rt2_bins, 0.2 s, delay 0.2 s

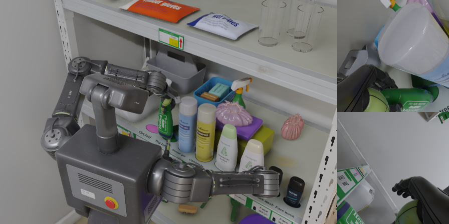R 369 22 73, 84 49 25, -44 87 -24, 90, tips 15 -6 125, 21 99 126, 4 99 126, -12 100 122, -27 99 105. L 499 34 160, 4 26 -97, -96 27 3, 23, tips 15 -27 124, 21 -66 125, 4 -66 125, -12 -62 122, -27 -62 109. Base. Camera -665 -522 1065, 74 35 -58, 42 -91 -1

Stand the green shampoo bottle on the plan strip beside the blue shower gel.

0 128 128 128 128 128 128 17 128 128 128 128 128 128 128 128 128 128 128 128 128 128 128 129 124 127 128 128 128 231 128 128 128 128 128 128 128 128 128 128 128 128 128 128 128 128 128 128
